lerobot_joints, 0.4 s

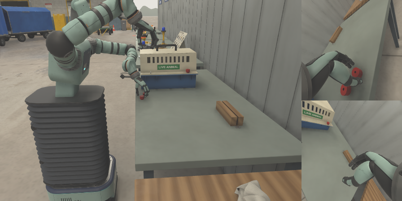R joints 90 103 -42 106 136 -97 45, 469 -354 381, 0 0 -100, 96 29 0, 33, tips 12 16 104, 18 62 105, 3 62 105. L joints 84 43 -83 120 60 -77 94, 445 -9 33, 0 -1 -100, -82 57 -1, 42, tips 13 -12 105, 18 -66 106, 3 -66 105. Torso joints 178. Base. Camera 425 -1304 507, 6 93 -37, 100 -7 -2
{"right_j1.pos": 90.1, "right_j2.pos": 103.4, "right_j3.pos": -42.2, "right_j4.pos": 105.6, "right_j5.pos": 136.3, "right_j6.pos": -97.0, "right_j7.pos": 45.3, "right_grip.pos": 42, "right_thumb_x.pos": 12.1, "right_thumb_y.pos": 16.2, "right_thumb_z.pos": 104.0, "right_index_x.pos": 17.9, "right_index_y.pos": 62.3, "right_index_z.pos": 105.0, "right_middle_x.pos": 3.1, "right_middle_y.pos": 62.3, "right_middle_z.pos": 105.2, "left_j1.pos": 83.7, "left_j2.pos": 42.6, "left_j3.pos": -82.7, "left_j4.pos": 120.0, "left_j5.pos": 59.6, "left_j6.pos": -76.8, "left_j7.pos": 94.1, "left_grip.pos": 52, "left_thumb_x.pos": 13.0, "left_thumb_y.pos": -11.8, "left_thumb_z.pos": 104.8, "left_index_x.pos": 17.6, "left_index_y.pos": -66.5, "left_index_z.pos": 105.5, "left_middle_x.pos": 3.2, "left_middle_y.pos": -66.3, "left_middle_z.pos": 105.4, "t1.pos": 178.4, "forward.pos": 0.0, "left.pos": 0.0, "turn_left.pos": 0.0}

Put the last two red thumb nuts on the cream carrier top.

{"right_j1.pos": 90.1, "right_j2.pos": 103.5, "right_j3.pos": -42.2, "right_j4.pos": 105.6, "right_j5.pos": 136.3, "right_j6.pos": -97.0, "right_j7.pos": 45.3, "right_grip.pos": 42, "right_thumb_x.pos": 11.8, "right_thumb_y.pos": 15.9, "right_thumb_z.pos": 104.1, "right_index_x.pos": 17.2, "right_index_y.pos": 62.4, "right_index_z.pos": 105.0, "right_middle_x.pos": 3.1, "right_middle_y.pos": 62.4, "right_middle_z.pos": 105.1, "left_j1.pos": 81.9, "left_j2.pos": 41.8, "left_j3.pos": -83.4, "left_j4.pos": 118.9, "left_j5.pos": 57.1, "left_j6.pos": -76.1, "left_j7.pos": 93.8, "left_grip.pos": 53, "left_thumb_x.pos": 13.1, "left_thumb_y.pos": -11.5, "left_thumb_z.pos": 104.9, "left_index_x.pos": 17.6, "left_index_y.pos": -67.1, "left_index_z.pos": 105.5, "left_middle_x.pos": 3.9, "left_middle_y.pos": -66.2, "left_middle_z.pos": 105.3, "t1.pos": 178.4, "forward.pos": 0.0, "left.pos": -0.1, "turn_left.pos": 0.0}
